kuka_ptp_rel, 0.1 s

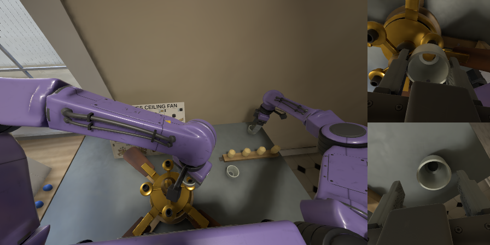R joints 99 51 54 53 -43 -84 -40, 591 -503 82, 0 0 -100, 87 -49 0, 81. L joints 133 12 79 122 -29 -83 79, 263 -40 258, 1 1 -100, -69 -72 -1, 58. Torso joints 758. Base. Camera 129 -8 673, 66 -6 -75, -9 -100 0

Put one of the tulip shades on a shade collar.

R: PTP_REL {A1 -0.09, A2 -0.03, A3 0.04, A4 -0.16, A5 0.07, A6 0.00, A7 -0.13}
L: PTP_REL {A1 0.03, A2 -0.14, A3 -0.02, A4 -0.12, A5 0.05, A6 0.01, A7 -0.02}
L: GRIP(48.1)
